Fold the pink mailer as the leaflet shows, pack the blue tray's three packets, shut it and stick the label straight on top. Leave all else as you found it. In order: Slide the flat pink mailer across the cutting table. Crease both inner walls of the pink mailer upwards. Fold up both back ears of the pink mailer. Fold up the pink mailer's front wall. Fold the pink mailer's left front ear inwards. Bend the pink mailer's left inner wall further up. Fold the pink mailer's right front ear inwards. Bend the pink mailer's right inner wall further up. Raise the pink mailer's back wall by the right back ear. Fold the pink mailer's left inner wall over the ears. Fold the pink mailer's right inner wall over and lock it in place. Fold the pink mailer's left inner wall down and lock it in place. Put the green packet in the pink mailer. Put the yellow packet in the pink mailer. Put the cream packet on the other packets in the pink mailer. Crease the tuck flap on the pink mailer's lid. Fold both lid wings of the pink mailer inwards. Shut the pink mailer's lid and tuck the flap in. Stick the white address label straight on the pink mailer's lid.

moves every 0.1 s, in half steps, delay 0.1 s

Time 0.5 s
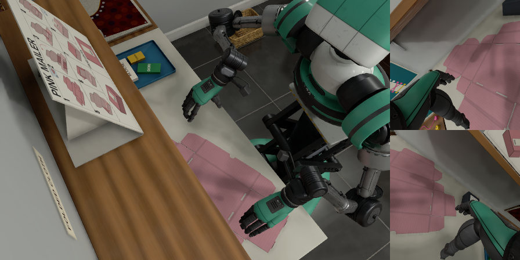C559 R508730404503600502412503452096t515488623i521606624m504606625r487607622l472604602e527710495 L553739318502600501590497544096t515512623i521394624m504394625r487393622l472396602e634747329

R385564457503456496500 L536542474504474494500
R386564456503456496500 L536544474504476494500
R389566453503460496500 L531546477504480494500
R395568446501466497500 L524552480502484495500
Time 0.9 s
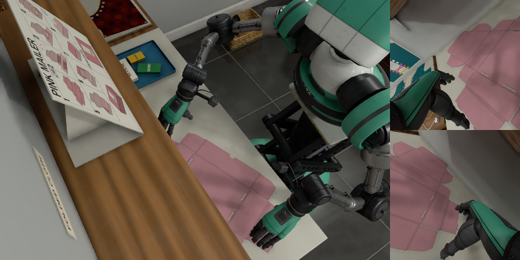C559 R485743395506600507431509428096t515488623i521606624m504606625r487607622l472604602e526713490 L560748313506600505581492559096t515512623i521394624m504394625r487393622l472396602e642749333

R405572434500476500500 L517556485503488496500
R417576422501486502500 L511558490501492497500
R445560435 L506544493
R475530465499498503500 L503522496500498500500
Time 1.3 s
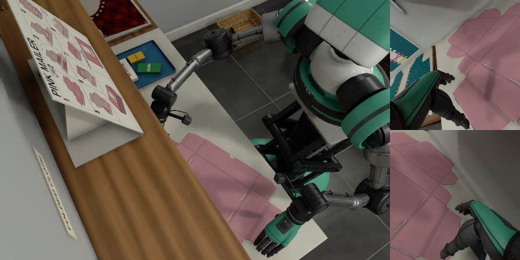C559 R468758382507599509443512419096t515488623i521606624m504606625r487607622l472604602e523714471 L564759310508599507576489564096t515512623i521394624m504394625r487393622l472396602e649750339

hold
hold
hold
R498520501e499500503 L498518501
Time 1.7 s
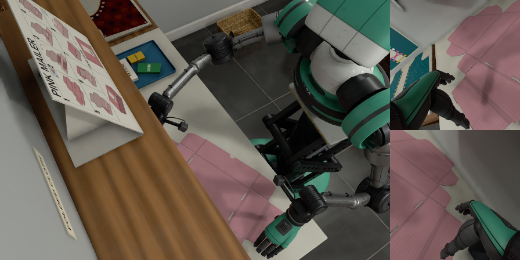C559 R466760380506599509443511419096t515488623i521606624m504606625r487607622l472604602e524714465 L564760310508599507575490565096t515512623i521394624m504394625r487393622l472396602e651750340

R498538501 L499536503
R499538503 L499540503
R501524502 L501526502
R501512502 L500512500
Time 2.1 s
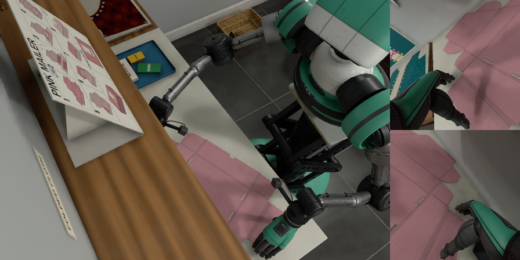C559 R466766380506599509443511419096t515488623i521606624m504606625r487607622l472604602e524715465 L564766311508599507576489565096t515512623i521394624m504394625r487393622l472396602e653750342

R500506500
hold
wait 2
R500502500 L500504500
R500506500 L500506500
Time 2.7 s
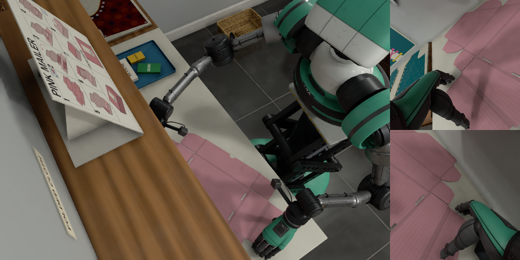C559 R466767380506599509443511419096t515488623i521606624m504606625r487607622l472604602e524716465 L564767311508599507576490565096t515512623i521394624m504394625r487393622l472396602e653750343

hold
L500506500
L500506500
hold
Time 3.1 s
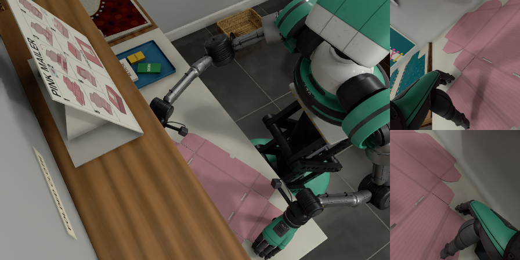C559 R466768380505600508443510419096t515488623i521606624m504606625r487607622l472604602e524716465 L563768311507600506576491565096t515512623i521394624m504394625r487393622l472396602e654750343

hold
R504504503 L504504503
R505504506 L505504506
R507504510 L507504510
R510504513 L507504510
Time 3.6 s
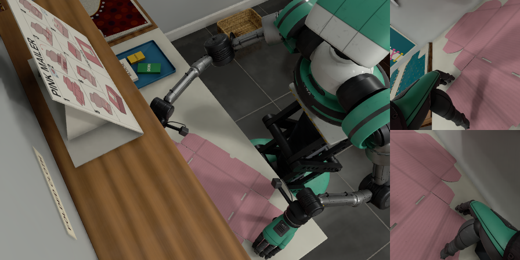C559 R466768380505600508443509419096t515488623i521606624m504608625r487607622l472604602e524716466 L564768311507600506576491565096t515512623i521394624m504392625r487393622l472396602e655750344

R524504526502506499500 L506504508501502497500m501503501
R537504540501512497500 L507504506501504497500m501504502
R545504549501514497500m500497501 L507504506503506496500
R548504550501514497500 L507504506504506498500m501506502
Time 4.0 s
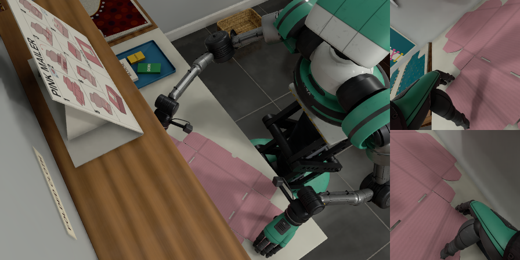C559 R470768385505600507440509421096t515488623i521606624m504608625r487607622l472604602e525718473 L565768312507600506576491564096t515512623i521394624m504390625r487393622l472396602e656750344

R550504549504514498500m500496501 L507504506504506498500
R551504547503516496500 L509504505501506497500m500507501
R552504544503516496500 L508504503501508497500m500507501
R554504543501514497500 L508504503m500507501
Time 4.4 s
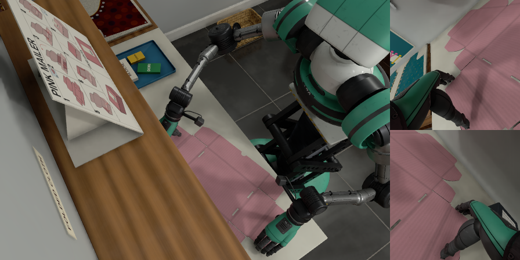C559 R480768394506600507432509427096t515488623i521606624m504607625r487607622l472604602e529720486 L566768313507600506579491561096t515512623i521394624m504392625r487393622l472396602e658749345

R555504542501514497500 L506504504504506498500
R557504542503516496500m501496501e519496549 L506504504503506496500
R556504540503516496500e519494544 L508504503501506497500
R558506539503514496500e520494542 L508506503501506497500
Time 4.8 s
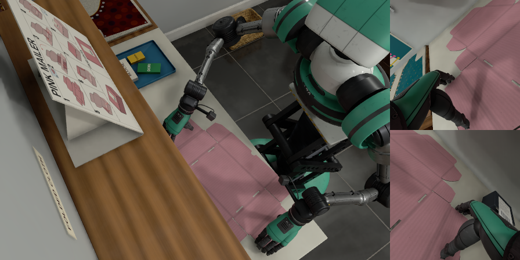C559 R490768402507600506425509435096t515488623i521606624m504607625r487607622l472604602e533721496 L567768313508600505581491557096t515512623i521394624m504394625r487393622l472396602e659749344

R559506536503514496500m500496501 L508506503502506499500m500504501
R558506534503514496500 L508504503504506498500
R549506528503512496500 L508504503503506496500m500503501
R539506521503510496500
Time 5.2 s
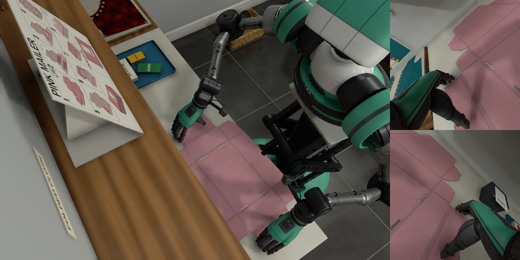C559 R501767409507600505419509443096t515488623i521606624m505607625r487607622l472604602e537720504 L568768313507600505584491554096t515512623i521394624m504394625r487393622l472396602e661748345

R535506517503508496500 L505506502501504497500
R532504516503508496500m499496501 L505504502
R520494510 L503490501
R507480506 L500476500
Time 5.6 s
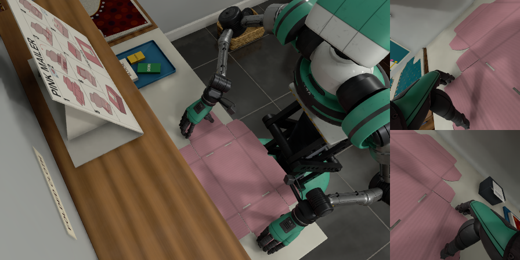C559 R508767413507600505415509448096t515488623i521606624m504607625r487607622l472604602e540720508 L569768314508600504585491552096t515512623i521394624m504394625r487393622l472396602e662747345

R497470499 L495464498m501500500
R496464500500498500500m500502499 L493460499502504499500m500497499
R488458508496484502500 L478454501502526504500
R479450521495470503500m500503499 L462446505502548508500
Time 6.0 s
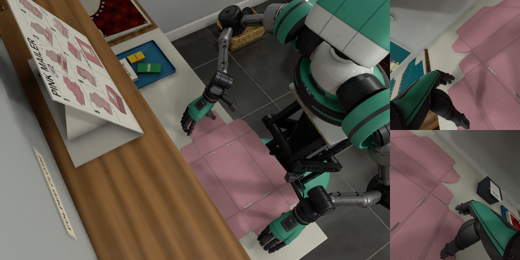C559 R509762413508600505415510448096t515488623i521606624m504604626r487607622l472604602e539718508 L569762313509599505585490551096t515512623i521394624m504396626r487393622l472396602e659747341

R472450531492458502500 L452446505501562511500
R469454537492452502500 L452454505503564512500
R468466540491448504500 L452470505503564512500
R465476539489448505500 L450482506503564512500
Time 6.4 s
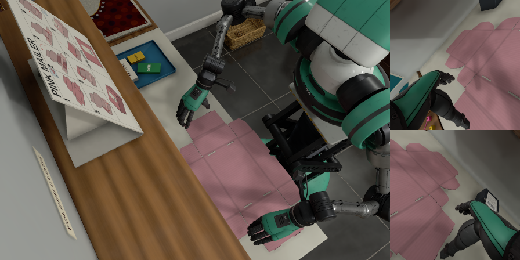C559 R504753418506600503431506427096t515488623i521606624m504606625r487607622l472604602e541709517 L560752314505600504599495516096t515512623i521394624m504394625r487393622l472396602e652745330

R467490538489448505500 L451496508503564512500
R465498539491450504500 L450504506503564512500e451490472
R465506539491448504500 L450510506502562513500e446490475
R465510539489448505500 L450510506502562513500e440488475
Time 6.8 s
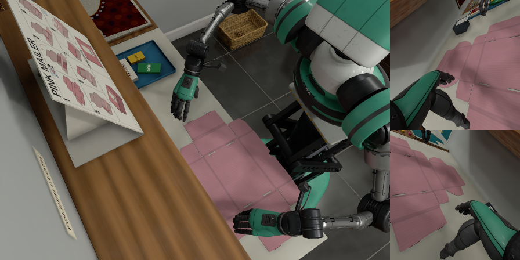C559 R497750426503600497461498408096t515488623i521606624m504606625r487607622l472604602e545702523 L550750316499600506596502471096t515512623i521394624m504394625r487393622l472396602e643742323

R467512538489448505500 L450510506503564512500e435486475
R467510538491448504500 L449510504503564512500e426482480
R466512536491448504500 L451510503501564511500e422480484
R467512533491450504500 L453510504501558511500
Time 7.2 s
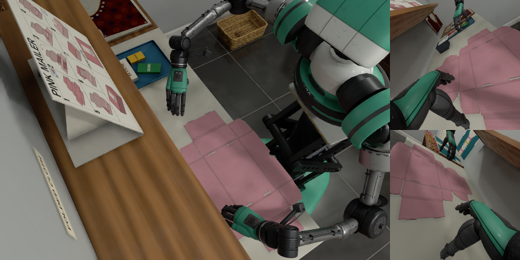C559 R490752433502600491496491401096t515488623i521606624m504606625r487607622l472604602e544704522 L539752317495599509574510433096t515512623i521394624m504394625r487393622l472396602e629739318

R480508523495468503500 L469506504502538508500
hold
R501498502501498502500
hold
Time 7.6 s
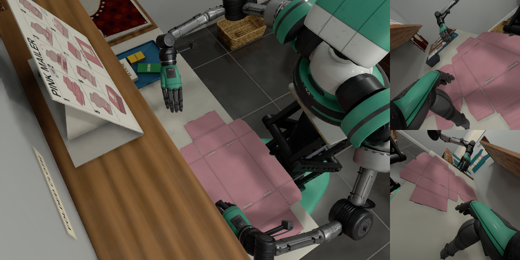C559 R485754438503599486520486403096t515488623i521606624m504606625r487607622l472604602e541707518 L532754317493599512552514416096t515512623i521394624m504394625r487393622l472396602e618736316

hold
R500494500 L500494500e503492496
R500478500e507506492 L500478500e507472492
R502458499498500501500e514510482 L500458500498500501500e509450491
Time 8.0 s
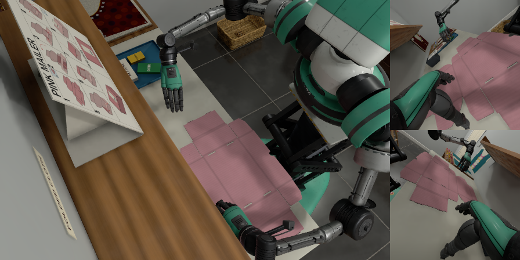C559 R485753438503599487520486403096t515488623i521606624m504606625r487607622l472604602e541707518 L533753317493599512552514416096t515512623i521394624m504394625r487393622l472396602e619736316

R502452499e515506475 L503450501e508438494
R501456502e514498473 L503456501e508440498
R501472502502500499500e511504473 L501472502e506452499
R500492500e509516476 L498490501502500499500e504474498
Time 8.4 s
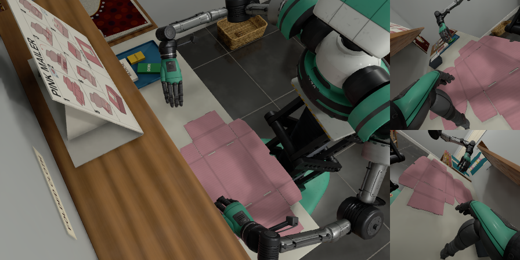C559 R485744438502599485520485403096t515488623i521606624m504606625r487607622l472604602e544708514 L533744317492599511552514416096t515512623i521394624m504394625r487393622l472396602e620725314

Re504518485 L500504500
hold
hold
hold
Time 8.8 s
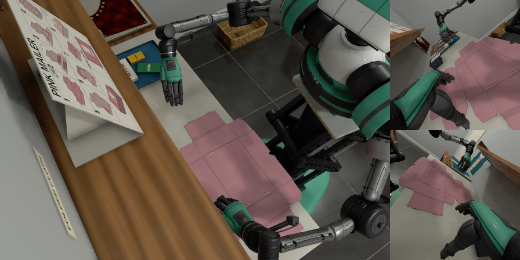C559 R485744438503599486520486403096t515488623i521606624m504606625r487607622l472604602e545711511 L533744317493599512552514416096t515512623i521394624m504394625r487393622l472396602e621722314

hold
B496501504
B484502515
B467503530
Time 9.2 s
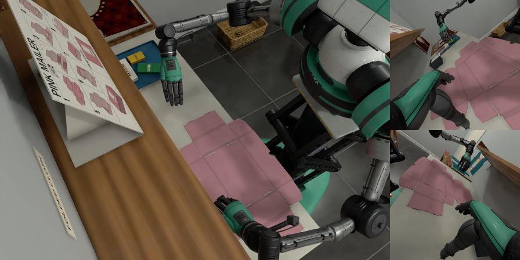C559 R485743438503599486520486403096t515488623i521606624m504606625r487607622l472604602e545710511 L533743317493599512552514416096t515512623i521394624m504394625r487393622l472396602e622722314

B453504542
B448505547
B452505544
B464504534
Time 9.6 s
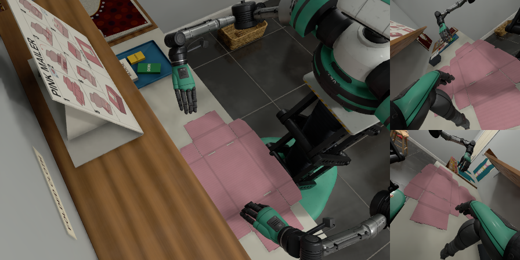C559 R501743428504599487530486406096t515488623i521606624m504606625r487607622l472604602e552710507 L560743313491599511561514422096t515512623i521394624m504394625r487393622l472396602e648722320

L488504499 B481502518
hold
hold
hold
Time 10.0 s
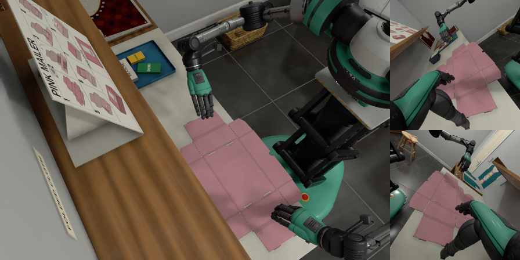C559 R511743424504599487536486408096t515488623i521606624m504606625r487607622l472604602e556710505 L578743313490599511565514426096t515512623i521394624m504394625r487393622l472396602e664722324

hold
hold
hold
hold
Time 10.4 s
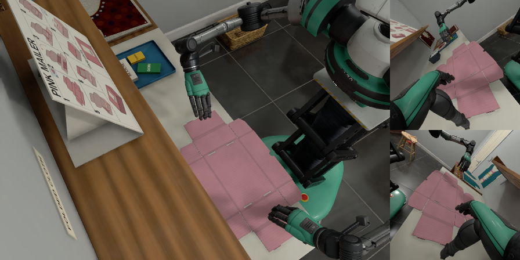C559 R510743423505599487536486408096t515488623i521606624m504606625r487607622l472604602e556710505 L576743312491599511565514426096t515512623i521394624m504394625r487393622l472396602e664722324

hold
hold
hold
hold
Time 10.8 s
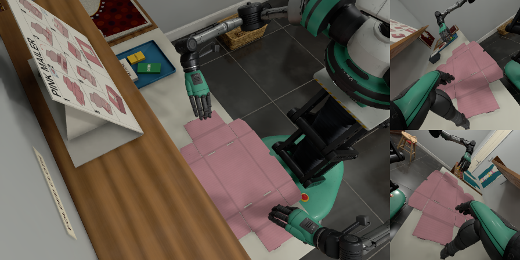C559 R509743423505599487536486408096t515488623i521606624m504606625r487607622l472604602e556710505 L576743312491599511565514426096t515512623i521394624m504394625r487393622l472396602e664722324

Li499500500m500513500r500505501
Li497500500m500539491r500528499l501515506
Li495500500m501556468r501560477l505546502
Li495500500m502545454r502558452l507563477
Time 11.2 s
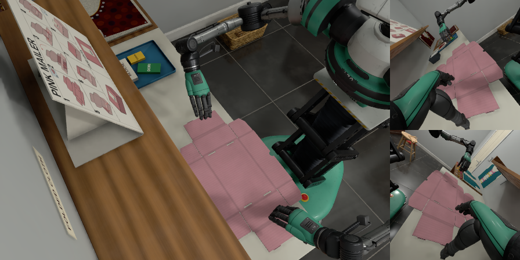C559 R509743423505599487536486408096t515488623i521606624m504606625r487607622l472604602e556710505 L576743313491599511565514426094t515512623i520394624m504412624r487404623l472399604e664722324

Lm502521461r505531448l506545454
Lm501505480r502506469l504516459
Ll501500481
Lr500500498l500499494
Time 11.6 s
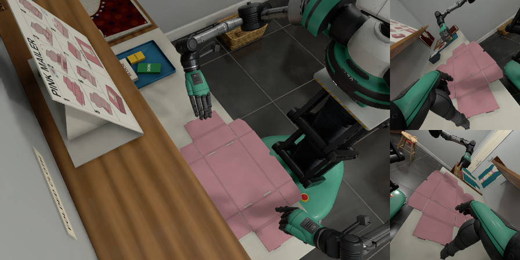C559 R510743423505599487536486408096t515488623i521606624m504606625r487607622l472604602e556710505 L576743312491599511565514426072t515512623i515394624m506456576r490460569l478462566e664722324

Lr500500499
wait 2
Ri499500500m500496501 Ll501500499
Ri498500500m500477498r500484501l500495502
Ri496500500m501449480r500456492l502471507
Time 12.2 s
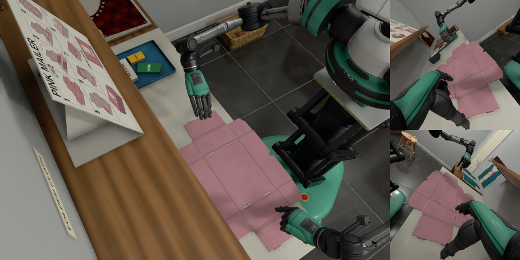C559 R509743423505599487536486408096t515488623i521606624m504603626r487606622l472604602e556710505 L576743312491599511565514426072t515512623i515394624m506457575r490460566l479461560e664722324

Ri495500500m502446456r502439465l506443491
Rm502467457r503454448l507443463
Rm501489475l504469455
Rl501493469
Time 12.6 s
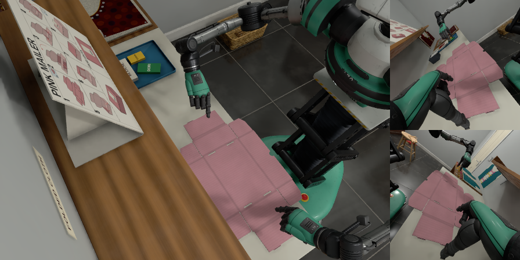C559 R509743423505599487536486408072t515488623i515604624m506545581r490540579l479539581e556710505 L576743313491599511565514426072t515512623i515394624m506457575r490460566l479461560e664722324

Rm501499495l500500490
Rr500501496l501500495
Rr500501496
Rm500500499r500500498l500500498
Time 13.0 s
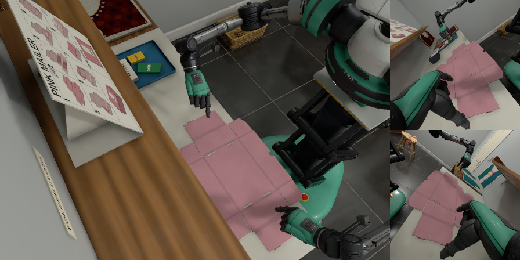C559 R509743423505599487536486408071t515488623i515604624m506544575r490540568l479538561e556710505 L576743312491599511565514426072t515512623i515394624m506457575r490460566l479461560e664722324

Rr500500499l500500499
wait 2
R496534500t500501500i500499500 L500534496t500499500i500505501
R492570502t500506501i500493501 L499570489t500494502i500513502
R490594502t500511501i500489501 L498594487t500489501i500517497
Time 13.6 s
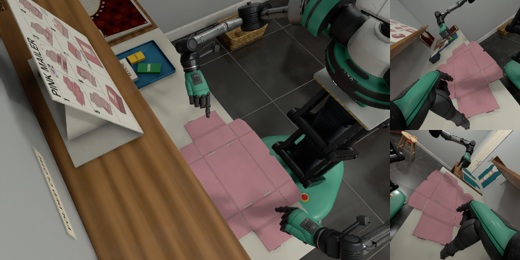C559 R509745423505599487536486408070t515488623i515603625m506544575r490540566l479539559e556711505 L576745312490599510565514426071t515512623i515396624m506457575r490460566l479461560e664722324

R490588502t500514500i500492499 L497588488t500486500i500514493
R495558503t500513496i500495498 L499558494t500489498i500512486
Rt500512489i500493490 Lt500491493i501509486
Rt500512484i500489483 Lt500489486i500503493
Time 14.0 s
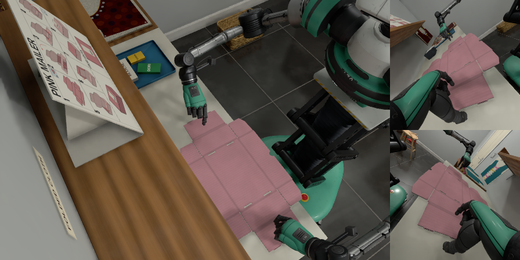C559 R508762424505599487536486408048t515504623i515590625m506544575r490540566l479539559e558716502 L576762310491599511565514426045t515497624i515417617m506457575r490460566l479461560e663725327

Rt500505491i501490485 Lt501490485i501502496
Rt500504493i500497493 Lt499496491
Rt500502498i500500501 Lt500499498i500500499
Rt500508497i500495500m500500497r500500498l500501499 Lt500496499i501504499m500500499r500500499l500500499
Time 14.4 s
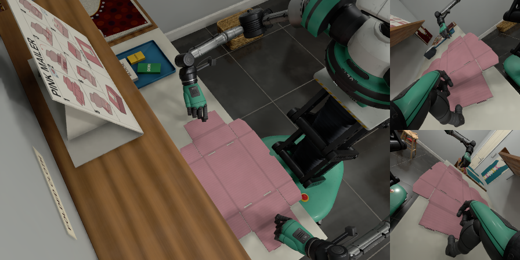C559 R508762424505599487536486408032t516514610i516578609m506544575r490540566l479539559e558716502 L576762310491599511565514426031t516485609i516422608m506457575r490460566l479461560e664725327

R501516497t500500501i500499499m500500499r499500500l500501500 L503516501t500498499i500501500r499500500l499500500
R505546496t500504500i501495498m500500499r500500498l500500499 L505546502t500496499i500504499m500500498r500500499l500500499
R506564495500498500500t500498499i500502498m500500502r500500501l500500501 L508564503t500500499i499498501m500500501r500500501l500500501
R505556496 L504556500m500500501
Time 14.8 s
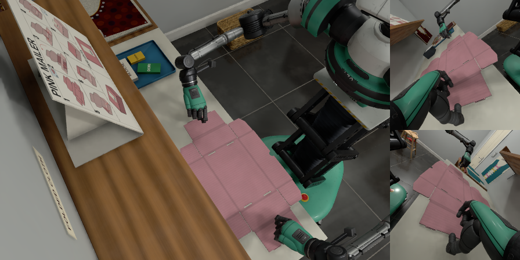C559 R508766423505599487536486408027t516518608i516575609m506544573r490540565l479539559e559717501 L577766310491599511565514426027t516483608i516425607m506457573r490460566l478461559e664726328

R501534497m500500501 L500534500
Ri500501500 Li500499500
Rt500499500 L501510502t500501500
hold
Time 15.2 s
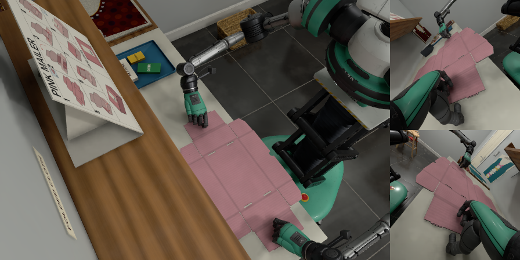C559 R508772423504599487537486408028t515518606i516577607m506544574r490540566l478539559e560719499 L578773310490599510565514426028t515483607i516423608m506457574r490460567l479461560e664727329

Rt501498501
R502510499 L499508503
R506508493 L495506509t501502501
R507506488t501498501 L492504515
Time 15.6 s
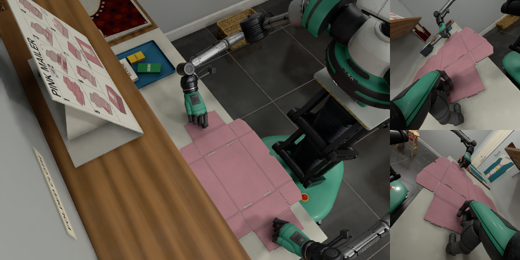C559 R508772423504599487537487408028t516517607i516577607m506544574r490540566l478539559e560719499 L578773310491599510565513426028t515483606i516422608m506457574r490460567l479461560e664727329

R511504481 L489502519
R512502483t501499500 L491502518t502501500
R509496487 L493496512
R507490492 L495490509
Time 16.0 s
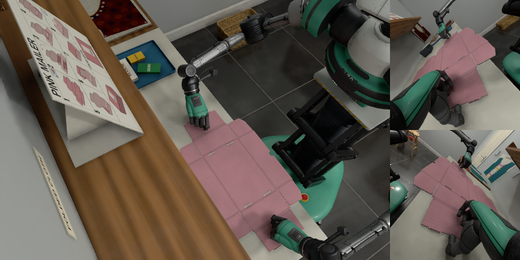C559 R510772420504599488537487408031t516515607i516577607m506544574r490540566l478539559e560719499 L576773313491599510565513426030t516485607i516422608m506457574r490460567l479461560e664728330

R506484493t501502499 L496484506t501498499
R505478496497500499500 L496478506504500503500t501496498
R507464492489500496500t501504498 L496464511510500506500
R511452486481500492500t501505498 L492452517516500515500t500495498
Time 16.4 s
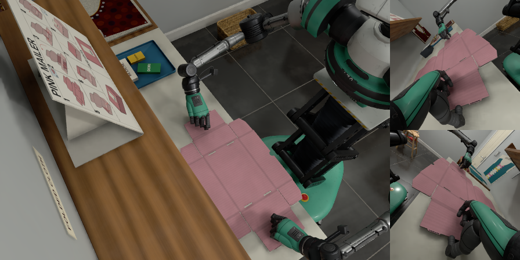C559 R510770420505599487537486408033t516513608i516577607m506544574r490540566l478539559e560719499 L576770313491599510565514426032t517487608i516422608m506457574r490460567l479461560e664727330

R518448476474500488500 L489448523519500517500
R521452470473500489500t501506497 L483452530522500518500t500495498
R526458461473500489500t501506497 L480458536524500518500t500495498
R529466458472500487500t501506498 L476466542525500519500t500495498
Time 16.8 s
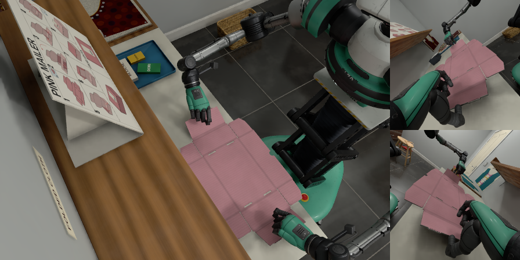C559 R512759417510596473535471411031t516515607i516577607m506544574r490540566l478539559e561719500 L574760316480596521563529428030t516485607i516422608m506457574r490460567l479461560e664728330

R530476455472498487500e512518492 L473474546525500519500
R529480453472498487500t501500500 L473478546525500519500
R529486453472500487500t501498500 L471484547525502519500t500501500
R528490456473500489500t501497501 L473488546523502520500t500502501
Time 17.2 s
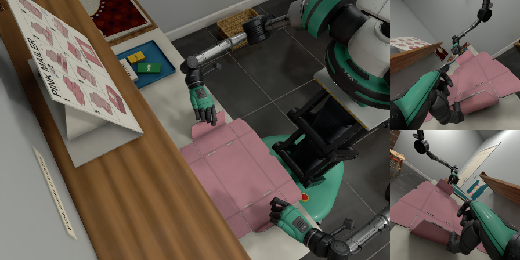C559 R517752408517588456533453418025t516521605i516577607m506544574r490540566l478539559e563722499 L569753325468588535559547434025t516480605i516422608m506457574r490460567l479461560e663731335

R519494471481500493500 L483494530515500513500t500503501
Rt500497501 L493498514t500503501
R504500498497500499500
Rt500498500 Lt500502500
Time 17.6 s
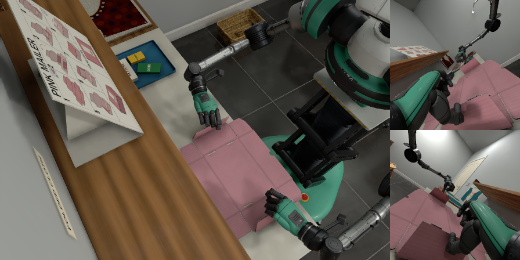C559 R521751402521581445530441425027t517518606i516577607m506544574r490540566l478539559e565726496 L565751331461581544554559440028t516482606i516422608m506457574r490460567l479461560e661734339

Rt500498500
R500500500 Lt501502500
R494498510505500502500 L506500490496500497500
R482498528516500506500 L518498472488500488500
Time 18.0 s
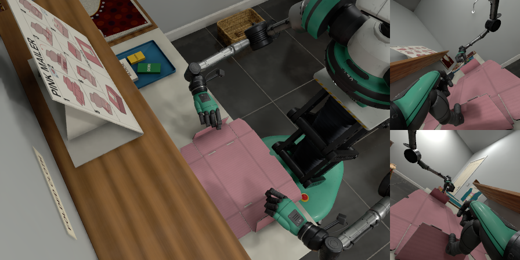C559 R521751402521581445530441425029t516517607i516577607m506544574r490540566l478539559e566726496 L565751331461581544554559440028t516483606i516422608m506457574r490460567l479461560e661734339

R473502541525500510500 L524504458481500483500
R470514545529500510500t500499500 L526514452478500482500
R468518540532500511500 L522520452474500477500
R464516532540500514500 L511514453467500472500t500501500
